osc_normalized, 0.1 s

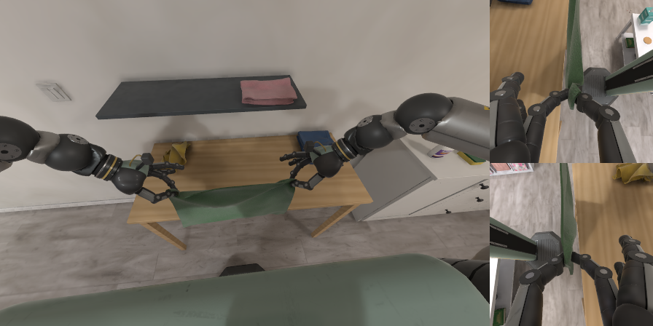R 383 -189 329, 1 61 -79, 100 -2 0, 0, tips 0 -11 145, 23 78 145, 0 3 147, -23 77 145. L 384 187 329, -2 -61 -79, -100 2 0, 0, tips 0 7 145, 23 -78 145, 0 -7 148, -23 -85 143. Base. Head -6 52. Camera 128 -8 765, 61 -6 -79, -10 -99 0

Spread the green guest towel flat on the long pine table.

[-0.005, 0.000, -0.047, -0.015, 0.002, 0.000, 1.00, 0.000, 0.000, 0.000, 0.000, 0.000, 0.000, 0.000, 0.000, 0.000, 0.000, 0.000, 0.000, 0.002, 0.007, -0.046, 0.014, -0.001, 0.013, 1.00, 0.000, 0.000, 0.000, 0.000, 0.000, 0.000, 0.000, 0.000, 0.000, 0.000, 0.000, 0.000, 0.000, 0.000, 0.000, 0.000, 0.000]
